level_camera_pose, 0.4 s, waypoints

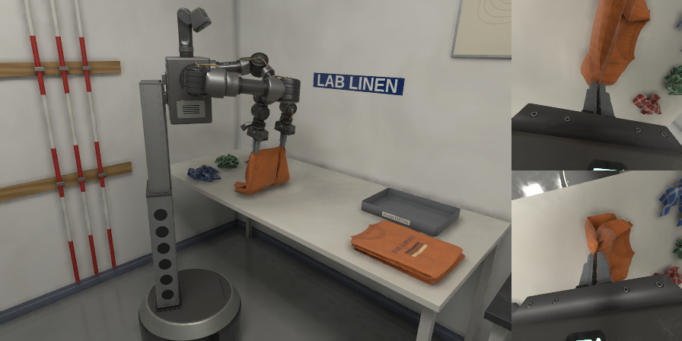R 2 489 1744, -10 99 11, -67 -15 72, 4. L 150 488 1878, -10 99 11, -67 -15 72, 3. Base. Camera 736, 0 32 95, 100 -1 0
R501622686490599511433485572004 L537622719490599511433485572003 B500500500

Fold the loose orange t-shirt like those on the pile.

R507634679497600503432496573000 L544634712497600503432496573002
